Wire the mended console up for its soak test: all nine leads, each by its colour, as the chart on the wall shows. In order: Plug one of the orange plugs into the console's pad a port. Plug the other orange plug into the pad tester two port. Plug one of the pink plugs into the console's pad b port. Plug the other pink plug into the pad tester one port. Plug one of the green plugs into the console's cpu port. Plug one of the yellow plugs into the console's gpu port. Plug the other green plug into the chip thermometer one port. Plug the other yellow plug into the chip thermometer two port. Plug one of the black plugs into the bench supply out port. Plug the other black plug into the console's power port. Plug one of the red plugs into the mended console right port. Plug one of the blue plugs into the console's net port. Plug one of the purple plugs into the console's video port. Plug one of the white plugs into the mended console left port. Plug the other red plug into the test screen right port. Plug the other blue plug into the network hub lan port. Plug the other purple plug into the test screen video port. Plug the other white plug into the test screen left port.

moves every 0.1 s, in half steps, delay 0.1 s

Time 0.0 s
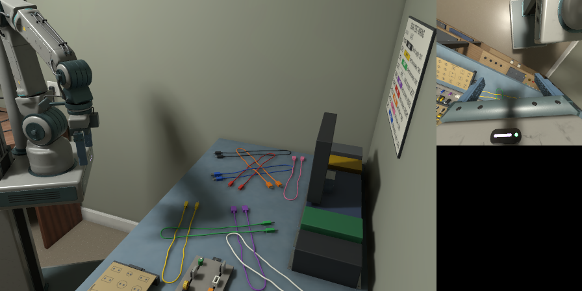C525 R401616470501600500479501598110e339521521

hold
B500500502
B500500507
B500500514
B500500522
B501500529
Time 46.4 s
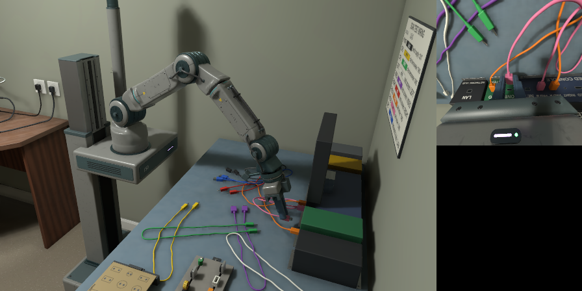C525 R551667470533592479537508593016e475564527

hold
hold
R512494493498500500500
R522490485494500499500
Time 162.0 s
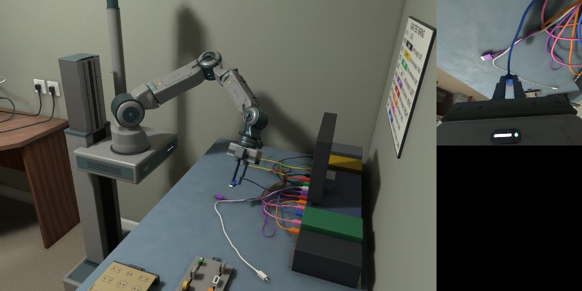C525 R514655501475587456587501451015e489575599

R529504419501432496500
R529504419501432496500
R529504421501430496500
R531502421501430496500
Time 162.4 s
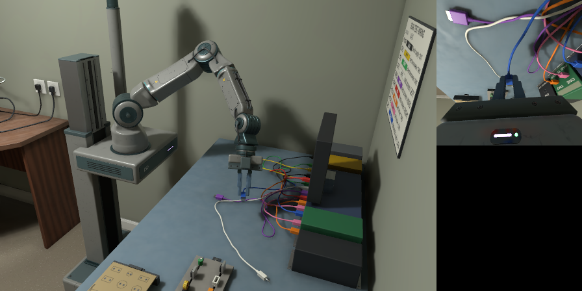C525 R519656483499587450600501499015e486563581

R530500425501434496500
R529500429500436498500e441464357
R528500433500436498500e435478357
R526498432501436496500e429492356
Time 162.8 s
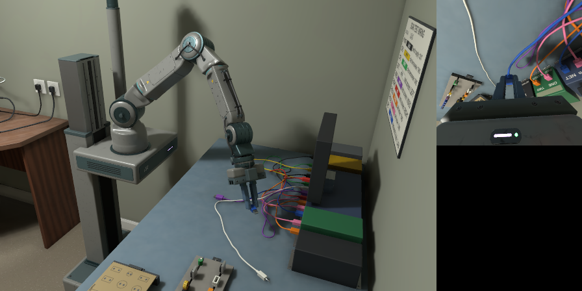C525 R525657467522587456589501546015e476552552

R527498430501436494500
R529502429501434496500
R535518430501442496500
R543538438501454496500
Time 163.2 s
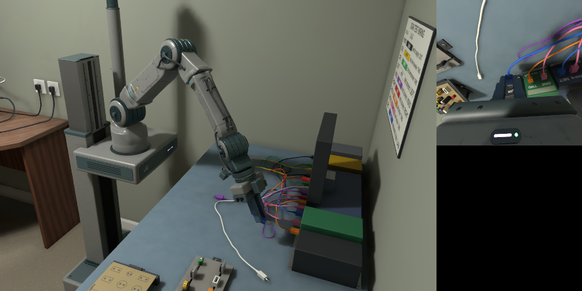C525 R531658450541587473553501585015e461557517

R545550455501470496500
R541550473500486498500
R527536488
R511516496500498500500
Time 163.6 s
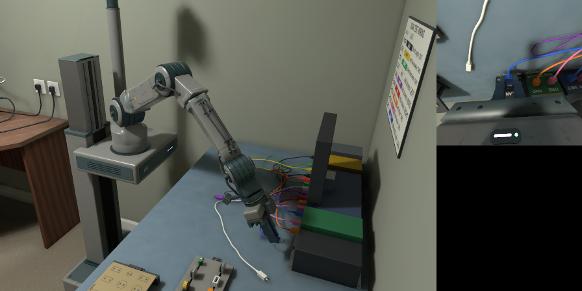C525 R540668442546587482536500593015e463571507

hold
hold
hold
hold
R502500499
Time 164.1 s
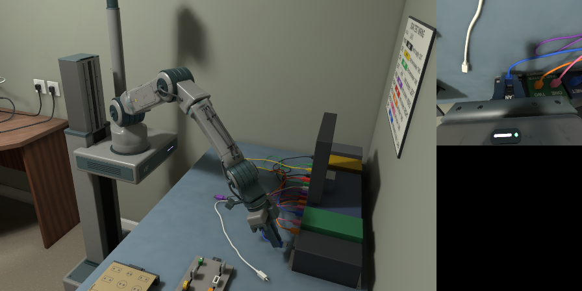C525 R541669441546587482536500593015e463572507

R512498491498498501500
R522498485493496503500
R524498487
R520498492
